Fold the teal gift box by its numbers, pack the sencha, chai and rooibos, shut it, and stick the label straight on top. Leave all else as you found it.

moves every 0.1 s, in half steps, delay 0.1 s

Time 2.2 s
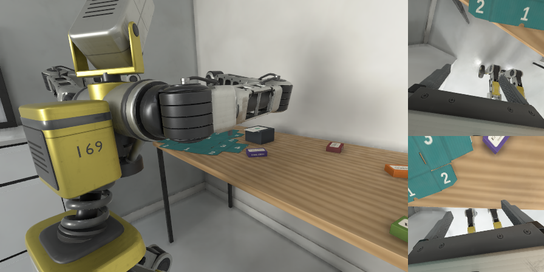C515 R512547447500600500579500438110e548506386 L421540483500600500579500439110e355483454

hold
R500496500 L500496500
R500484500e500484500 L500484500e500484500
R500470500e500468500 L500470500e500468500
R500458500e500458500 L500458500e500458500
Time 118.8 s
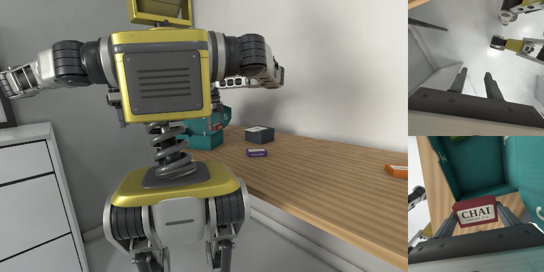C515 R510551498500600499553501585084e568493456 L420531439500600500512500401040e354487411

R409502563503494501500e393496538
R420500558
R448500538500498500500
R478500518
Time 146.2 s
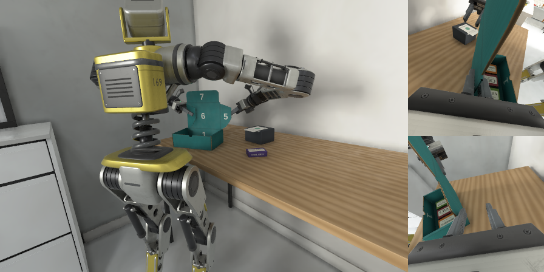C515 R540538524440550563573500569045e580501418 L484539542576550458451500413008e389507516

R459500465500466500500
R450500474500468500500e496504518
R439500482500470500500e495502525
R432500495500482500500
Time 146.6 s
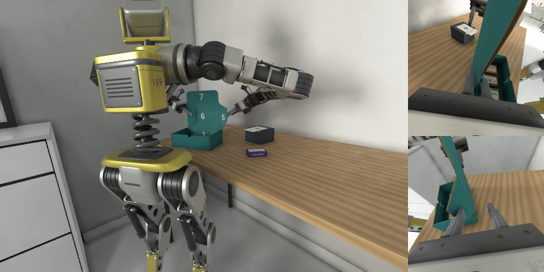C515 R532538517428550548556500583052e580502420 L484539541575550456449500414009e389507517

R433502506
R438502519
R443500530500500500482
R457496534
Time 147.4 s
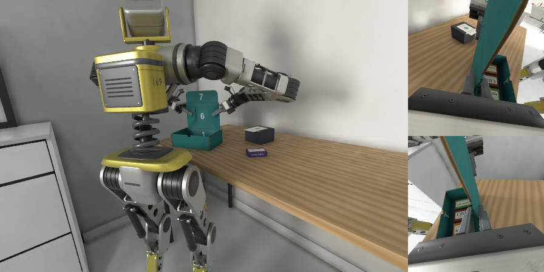C515 R512538525425550542549500587013e575505433 L483539542575550457450500413009e389507516

R497500506501500502500 L506498499500496500526
L503498496
L490502498500496500526
R502500499500502500500 L469502505
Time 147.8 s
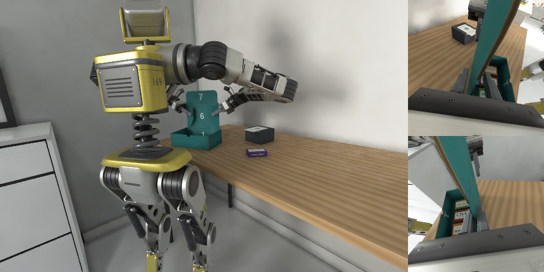C515 R511538526424550542548500588007e575506434 L484538541575550457450500413035e389507516

R502500499 L448498513
L431488532e467482497
R500500500 L425472546500500500497
L445438549
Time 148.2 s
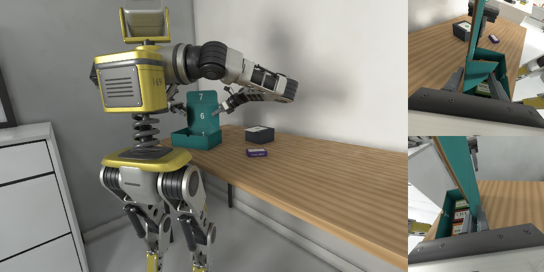C515 R512538526424550543549500587007e575506434 L473537545576550458452500412055e382506515

L473410543500502500493
L491396539
L500394534499500503495e527444522
L522404520503500510500e534436523
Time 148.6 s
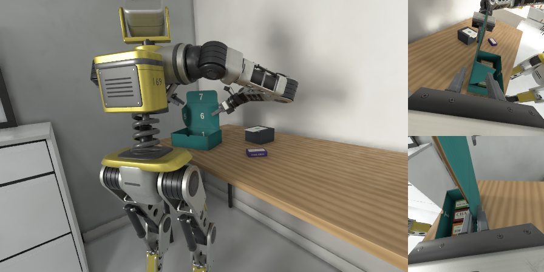C515 R512538526424550542549500587007e575506434 L465520555576550458451501413045e383497518

L549420504507500519500e548438522
L575452483512500528500
L592482468513502534500
L597496461514502536500
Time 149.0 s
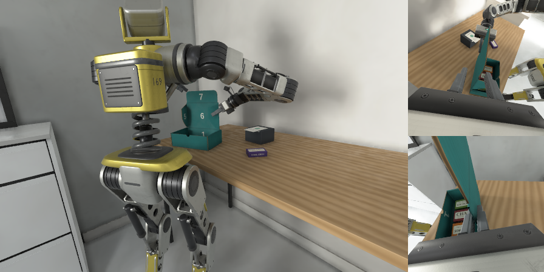C515 R512538526424550542549500587007e575506434 L475503556568562461451498413040e393484523

L599498460516500535500
L598500458516500535500e598450494
L592506461513502534500
L572528469512502528500
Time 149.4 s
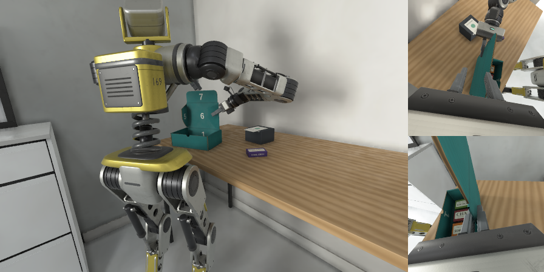C515 R512538526424550542549500587007e575506434 L496502547548582468451495413040e413475523

L550550479507500519500
L528540490505500509500
L513518495502500504500
L504506498
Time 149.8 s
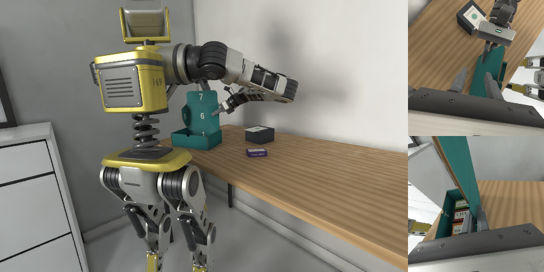C515 R512538526424550542549500587007e575506434 L509510542534590473451493413040e429473520

hold
hold
hold
L488494490498506501505
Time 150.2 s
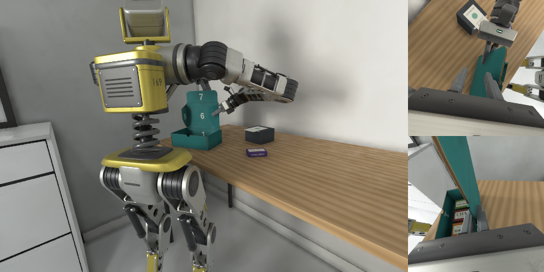C515 R512538526424550542549500587007e575506434 L509511541534590473452493413040e429473519

L476490481495510503510
L474494473493506504500
L476502467492502506508
L478512466492500506500e472502508
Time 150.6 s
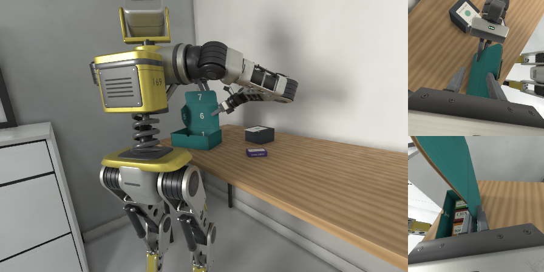C515 R511538526424550542547499588007e575506434 L505510537531590469448489415057e426474521

L481520467489502506505e480508506
Re503496501 L482532471488502506500
L484540474487502509500
L487546480487500509500
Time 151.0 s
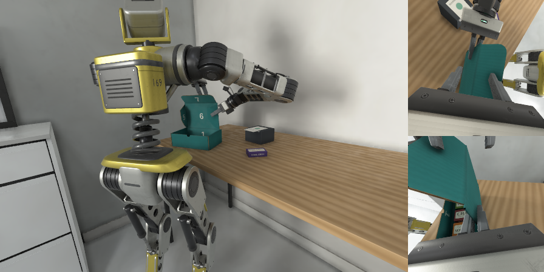C515 R511539525424550541546498589008e575506434 L501514531528589463449481416061e421476522

L490552485487500509494
L494546492489502508500
R506500503498504501527 L496540497492502506500
R502500499498508501500 L497526499
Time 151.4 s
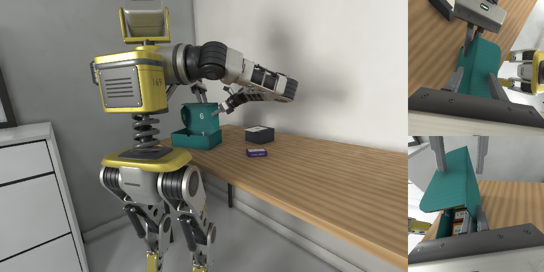C515 R511539526424550542547499588013e575505435 L500523529523586455450471419055e423481522

R496498493498512501527
R509498479 L500508500501500502500
R532500465500504500505
R561502452 L501506502
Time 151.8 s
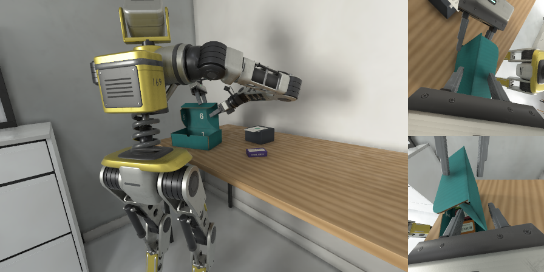C515 R513538523426550546552499585060e576504431 L500525528521586454450469419055e423482521

R580502447
R581500451
R569500459e511478452
R543500475
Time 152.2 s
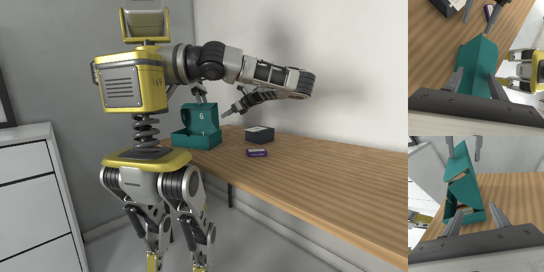C515 R529538512427550546553499585060e580502417 L500525528521586454450469419055e424482521

R519502488
R505502497
hold
hold
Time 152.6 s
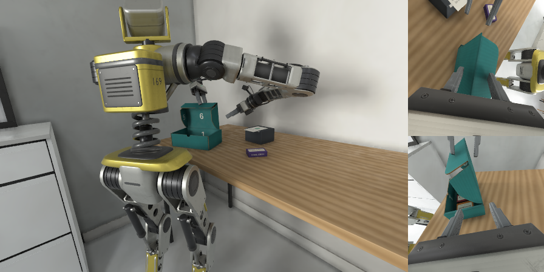C515 R533539509427550546553499585060e581499413 L500525528521586454450469419055e424482521

hold
L493514486512496494500
L483522468525494487500
L477526460526496484500
L478528462526498484497
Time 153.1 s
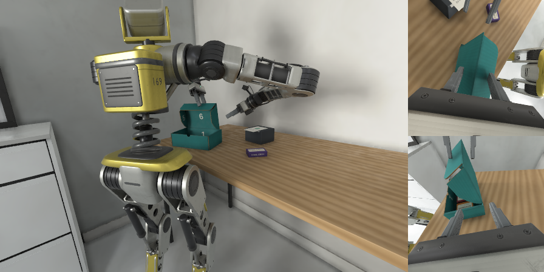C515 R533539509427550546553499585060e581499413 L498527525526589462450479416055e415483523

L478532462526498484500
L477538460528500485500
L478544462528500485500
L481548467527500483497
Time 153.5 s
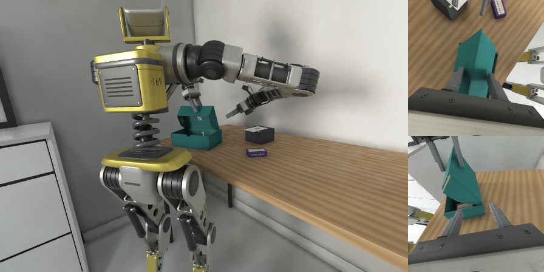C515 R533538509427550546553499585060e581499413 L493532517537591481450502413053e400486523

L482552471527500483500
L485550476527500486500e471518492
L494532488516500492500
hold
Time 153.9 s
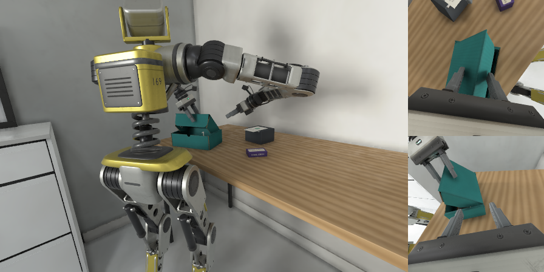C515 R533538509427550546553499585060e581499413 L489542510549587500452527417051e391489522

hold
L500500500500500500500
hold
hold
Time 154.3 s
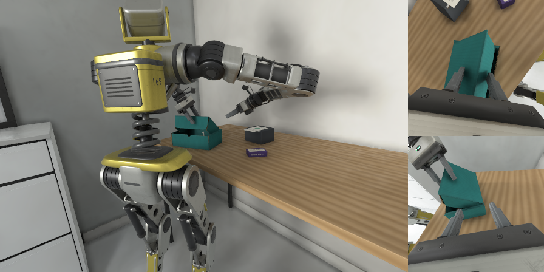C515 R533539509427550546553499585060e581499413 L489543509550587502452529417051e390490521

hold
hold
L496538493516500492500
L489570483531500482509
L484554474519500488500
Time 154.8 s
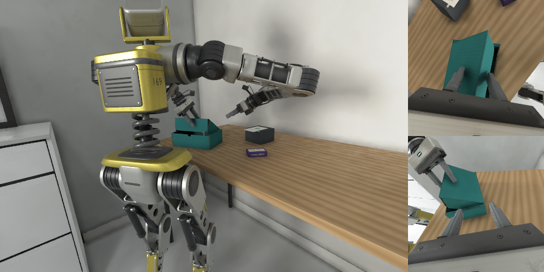C515 R533538509427550546553499585060e581499413 L488548508554584509453538420054e390492521

L484520470498500501514
R500502500 L483524468483500511500
L488514477481500510497
L491518482481500512500
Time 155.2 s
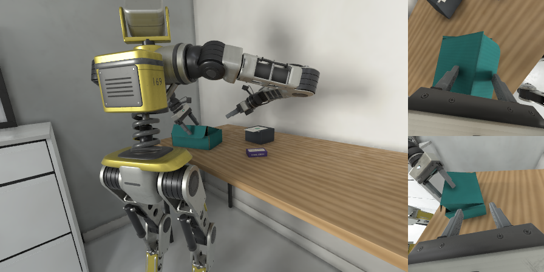C515 R533539509427550546553499585060e581500413 L485553503554584508454537420075e387498519

L494524489483500511500
L496526493486500507500
L497526495489500506500
L498524496
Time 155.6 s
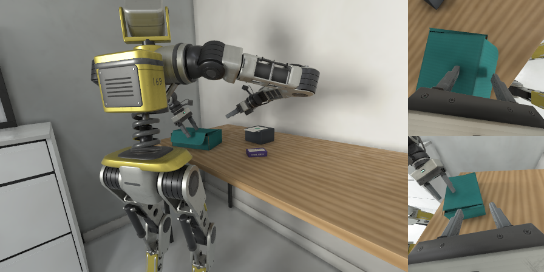C515 R533539509427550546553499585060e581499413 L484558501548588498452525416073e388498519

L499518498
L499516498498500501503
hold
hold
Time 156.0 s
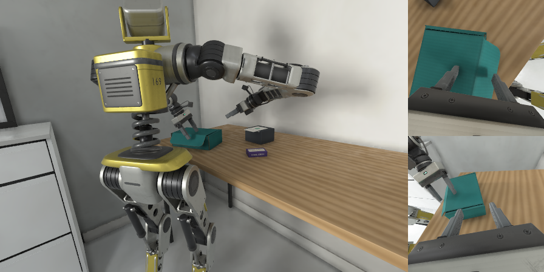C515 R533538509427550546553499585060e581499413 L484560500548588498452524416076e388499519

hold
hold
R488512524474514502500
R474524545446528505497
R469528552438534507500
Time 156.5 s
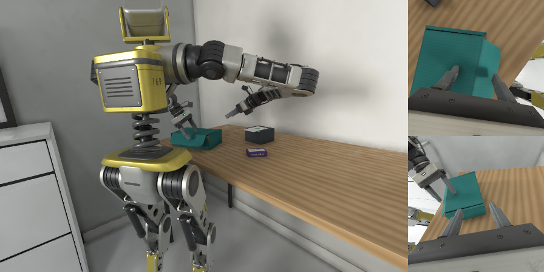C515 R532540511428553545556506582060e581500415 L484560500548587498452525416076e388499519

R470528552437536506500
R470526550437536506500
R468526551438536507496e470488590 L500510500497500506524
R468526551438536507500 L496504497496498513500
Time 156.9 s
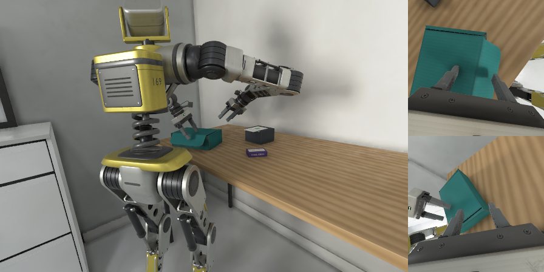C515 R525545522435569534573543554057e577499434 L484560500549587498452525416076e388499519

R469524548437536506500 L497494499499494519518
R468522546437536506500 L500488500507494517500
R465522545440536506497 L503490505514496510500
R465526541444534505500 L504500507522496504500
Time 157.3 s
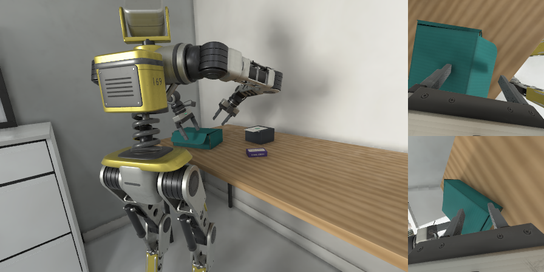C515 R518551533438577515579561507053e566498454 L483559500539592501452521415108e394497521

R468528539446530505500 L504508507529496499500
R471546518459524503500 L505510504528498492500
R470576491474516502500 L504508503524500490500e504512498
R477572478488508502500 L503508501518500491500
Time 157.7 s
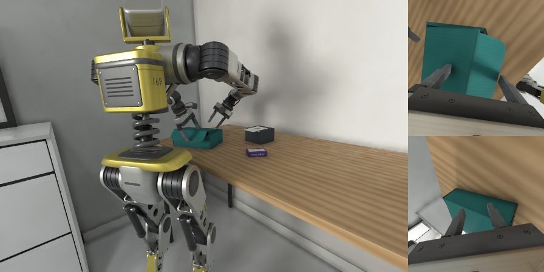C515 R510558540437578498573559466050e548500470 L484560502539590520455538419108e398499521

R485536481 L503506501514500493500
R494510488e517498489 L500504500509500495500
R496504493
R498502496 L500500500502500499500
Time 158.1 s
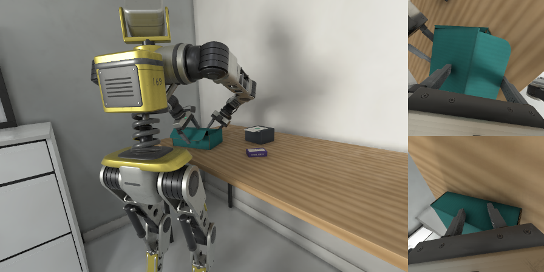C515 R506568536436577496571558460050e547504469 L484561502544584530457549424108e398501520

hold
hold
L498500501496500502500
L496488497482502509500
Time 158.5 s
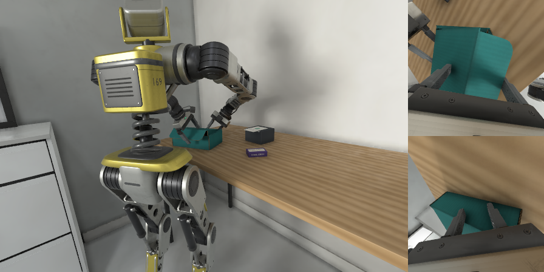C515 R506568535436577496571558460050e548504469 L484561502545584531458550425108e398502520

L495476496471502518500
L496474497473502517497
L500480500481502510500
L502488504
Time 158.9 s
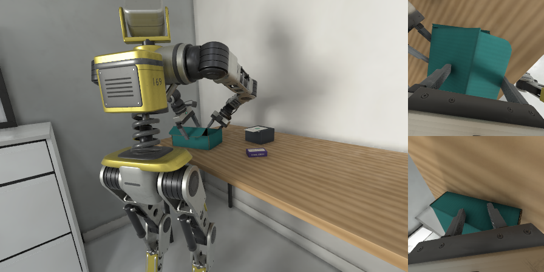C515 R506568535436577496571558460050e548504469 L484556501537591517453534419109e398495522

L505494509496500502500
L507498514500500500496
R500500500 L510498519502500499509
L511498521
